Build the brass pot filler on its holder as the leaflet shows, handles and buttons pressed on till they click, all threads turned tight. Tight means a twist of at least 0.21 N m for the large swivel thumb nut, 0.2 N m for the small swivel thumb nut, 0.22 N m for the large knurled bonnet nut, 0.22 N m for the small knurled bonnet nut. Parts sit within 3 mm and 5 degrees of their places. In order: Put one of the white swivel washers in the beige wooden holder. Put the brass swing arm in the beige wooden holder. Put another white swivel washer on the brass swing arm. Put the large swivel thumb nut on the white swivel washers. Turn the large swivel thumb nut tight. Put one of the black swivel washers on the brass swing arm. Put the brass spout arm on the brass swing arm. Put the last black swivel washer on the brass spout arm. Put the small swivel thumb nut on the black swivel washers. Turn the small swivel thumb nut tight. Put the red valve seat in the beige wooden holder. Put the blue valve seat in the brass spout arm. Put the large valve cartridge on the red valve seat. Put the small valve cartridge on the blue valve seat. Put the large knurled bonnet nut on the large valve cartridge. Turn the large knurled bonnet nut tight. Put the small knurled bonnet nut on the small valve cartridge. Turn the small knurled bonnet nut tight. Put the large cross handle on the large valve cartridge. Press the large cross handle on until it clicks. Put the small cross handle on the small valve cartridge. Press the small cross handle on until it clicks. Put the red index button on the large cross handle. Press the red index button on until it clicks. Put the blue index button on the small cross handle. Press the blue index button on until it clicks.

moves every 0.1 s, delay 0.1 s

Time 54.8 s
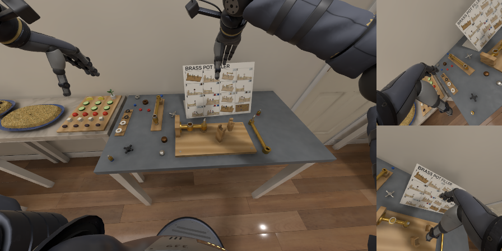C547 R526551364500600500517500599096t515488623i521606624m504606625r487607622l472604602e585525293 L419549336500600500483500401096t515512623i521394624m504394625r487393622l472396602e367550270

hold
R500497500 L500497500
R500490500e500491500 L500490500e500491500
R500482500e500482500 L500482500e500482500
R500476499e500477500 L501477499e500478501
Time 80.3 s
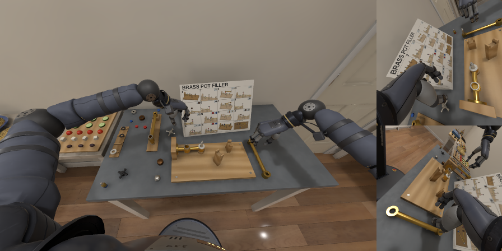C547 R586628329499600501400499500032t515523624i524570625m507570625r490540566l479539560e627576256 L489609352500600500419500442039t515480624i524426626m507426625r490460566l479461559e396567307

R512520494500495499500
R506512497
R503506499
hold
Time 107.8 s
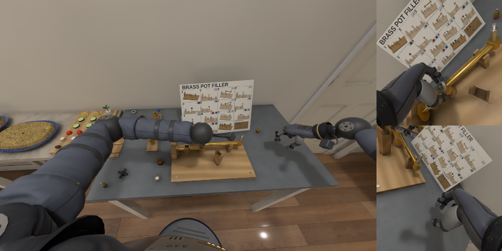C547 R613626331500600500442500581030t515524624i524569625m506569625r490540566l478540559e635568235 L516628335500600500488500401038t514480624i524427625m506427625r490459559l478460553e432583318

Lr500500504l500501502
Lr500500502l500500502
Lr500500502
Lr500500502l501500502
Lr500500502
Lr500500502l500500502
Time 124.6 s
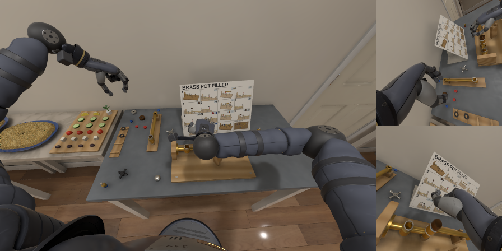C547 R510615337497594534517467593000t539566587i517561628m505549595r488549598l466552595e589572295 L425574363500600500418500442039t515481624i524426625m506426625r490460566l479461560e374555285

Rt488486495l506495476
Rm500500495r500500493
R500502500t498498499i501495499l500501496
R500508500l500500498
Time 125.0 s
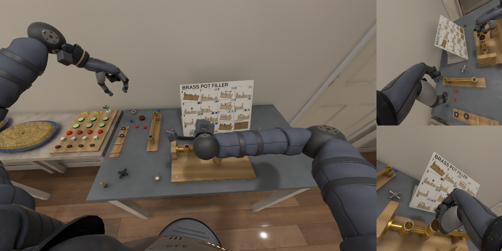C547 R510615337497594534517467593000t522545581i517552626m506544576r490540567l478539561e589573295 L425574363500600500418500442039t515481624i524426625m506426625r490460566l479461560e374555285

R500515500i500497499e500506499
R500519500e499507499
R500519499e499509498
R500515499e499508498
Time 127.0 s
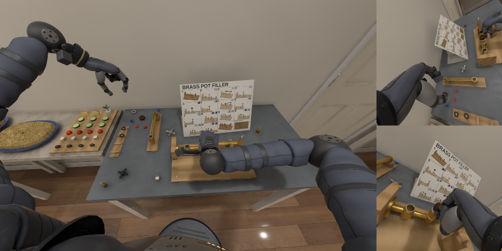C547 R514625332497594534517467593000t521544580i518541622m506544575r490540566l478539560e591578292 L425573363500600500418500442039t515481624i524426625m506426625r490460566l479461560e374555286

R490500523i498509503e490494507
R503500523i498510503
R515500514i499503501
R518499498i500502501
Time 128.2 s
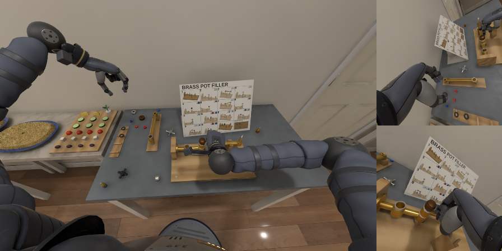C547 R520625329496594534517467593000t521544580i518545624m506544575r490540566l478539560e596577290 L425573363500600500418500442039t515481624i524426625m506426625r490460566l479461560e373555286

R486500512
R489500513i500501501
R490499512
R488500517i499506503
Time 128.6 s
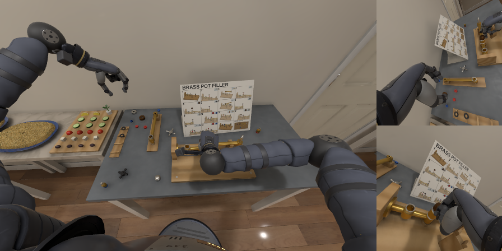C547 R515625332497594534517467593000t521544580i519540621m506544575r490540566l478539560e592578292 L425574363500600500418500442039t515481624i524426625m506426625r490460566l479461560e374555285

R490500522
R503500522i498507503e502494501
R514500514i499504501e513491497
R517499498i500502501
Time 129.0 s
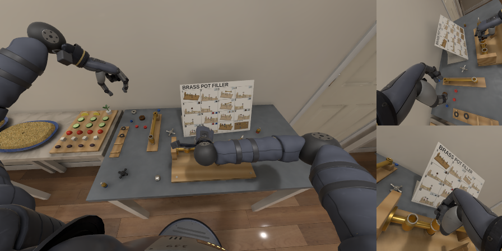C548 R514625340497594534517467593000t521544580i517547624m506544575r490540566l478539560e592576292 L425574363500600500418500442039t515481624i524426625m506426625r490460566l479461560e375555285

R514499486
R510500487
R510500488i500496499
R513500484
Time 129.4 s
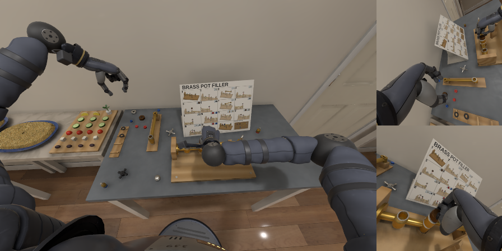C548 R519625337497594534518467593000t521544580i517557627m506544575r490540566l478539560e597576289 L425574363500600500418500442039t515481624i524426625m506426625r490460566l479461560e374555285

R512500479i500491498
R499500477i501491497
R486500484i501493498e487504507
R482501499i500498500
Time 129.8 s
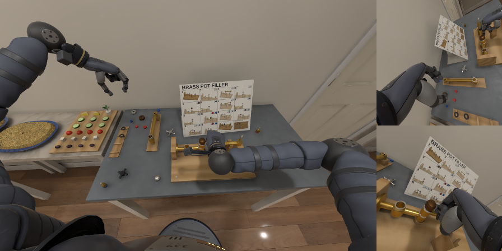C547 R520625329496594534517467593000t521544580i517548624m506544575r490540566l478539560e597578290 L425573363500600500418500442039t515481624i524426625m506426625r490460566l479461560e373555286

R486501511
R489500512i500501500
R490499512i500503501
R488499518i499507502
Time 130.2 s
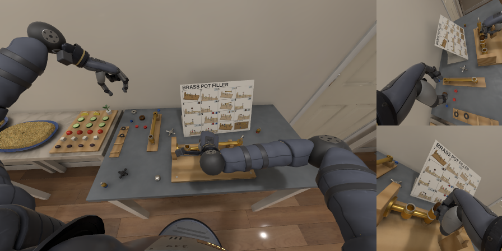C547 R514626332497594534517467593000t521543580i518542622m506544575r490540566l478539560e592579292 L425573363500600500418500442039t515481624i524426625m506426625r490460566l479461560e374555286

R490499523i498508503
R503500523i498508503e502494501
R515500514i499503501e513492496
R518499498
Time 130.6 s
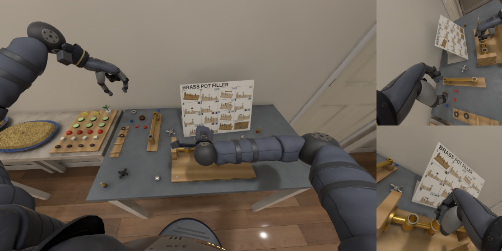C548 R514625340497594534517467593000t521544580i517549625m506544575r490540566l478539560e592577292 L425574363500600500418500442039t515481624i524426625m506426625r490460566l479461560e375555285

R514500486i500499500
R510501487
R509501488i501496499
R512500484
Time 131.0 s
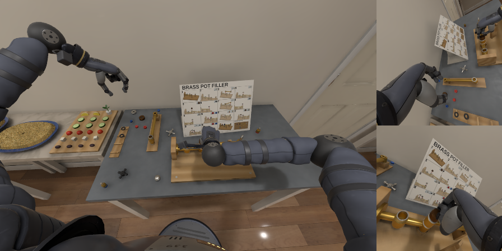C548 R519625337497594534518467593000t521544580i516556627m506544575r490540566l478539560e597577289 L425574363500600500418500442039t515481624i524426625m506426625r490460566l479461560e374555285

R514500481i501492498
R509500486i501491498
Ri501493498
Ri500498499
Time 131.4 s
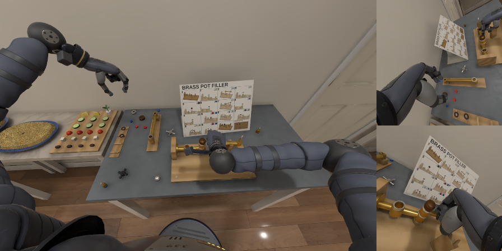C547 R523625332497594534517467593000t521544580i517548625m506544575r490540566l478539560e600577287 L425574363500600500418500442039t515481624i524426625m506426625r490460566l479461560e374555286

hold
Ri500502501
Ri500501500
R494500494e494499505
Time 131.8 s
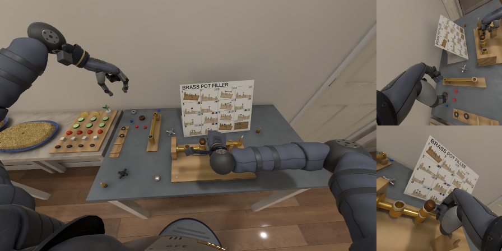C547 R523626331497594534517467593000t521544580i517548624m506544575r490540566l478539560e601577287 L425574363500600500418500442039t515481624i524426625m506426625r490460566l479461560e374555285

R486500487
R483500493i500501501
R485500506
R488500512
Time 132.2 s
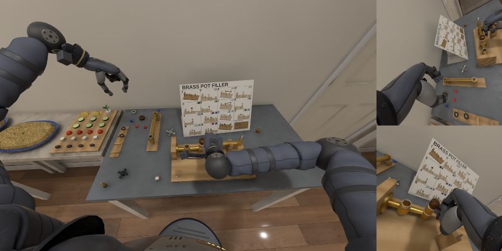C547 R518625329497594534517467593000t521544580i518547624m506544575r490540566l478539560e595579290 L425574363500600500418500442039t515481624i524426625m506426625r490460566l479461560e374555285

R489500512
R488500515i499505502
R487500520i499506502e487496508
R497501523i498507503
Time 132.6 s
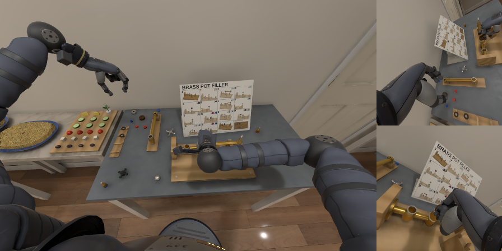C547 R512625334497594534517467593000t521544580i518542622m506544575r490540566l478539560e589579294 L425573363500600500418500442039t515481624i524426625m506426625r490460566l479461560e374555286

R511501520i499506502
R517500506i500502501
R515499490
R512500485
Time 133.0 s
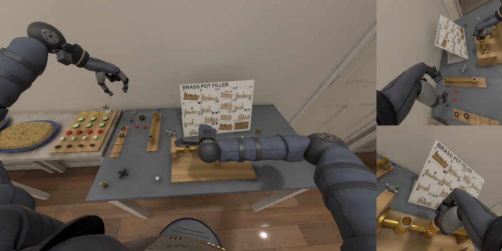C547 R516625339497594534517467593000t521544580i517549625m506544575r490540566l478539560e594577291 L425574363500600500418500442039t515481624i524426625m506426625r490460566l479461560e374555285

R509501489i500496499
R511501487i500494498e511497494
R515501480i500492498
R505500476i501492498
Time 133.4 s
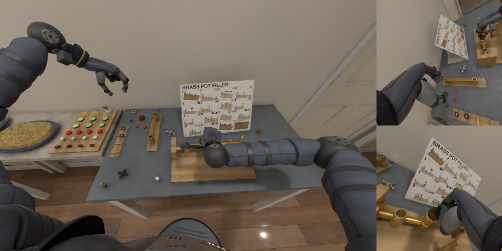C548 R521626334497594534518467593000t521544580i516555626m506544575r490540566l478539560e600577287 L425574363500600500418500442039t515481624i524426625m506426625r490460566l479461560e374555284

R490500478i501492498
R483500492i500498499
R484501508
R488501513i500502501e488498508
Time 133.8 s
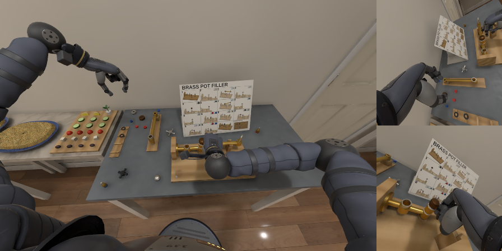C547 R518626329497594534517467593000t521544580i518546624m506544575r490540566l478539560e595580290 L425574363500600500418500442039t515481624i524426625m506426625r490460566l479461560e374555285

R490500511i499504502e489498507
R489500514e488498507
R487499520
R496499524i499507503
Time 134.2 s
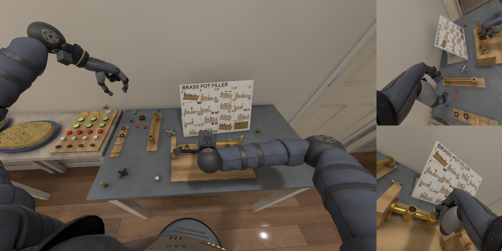C547 R512626334497594534517467593000t521544580i518542622m506544575r490540566l478539560e589579294 L425573363500600500418500442039t515481624i524426625m506426625r490460566l479461560e374555286

R511500521i499505502
R518500506i500502501
R515499490i500501500
R511500485i500499500
